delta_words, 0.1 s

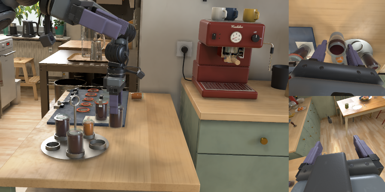R -52 53 669, 93 36 -8, -8 -1 -100, 94. L -89 383 1156, 0 100 0, -15 0 -99, 57. Base. Camera 1302, 1 28 96, 100 -4 0

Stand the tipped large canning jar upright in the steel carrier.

R right 0 L left 24 down 1 near 48 ccw 1 close 5 B500500500
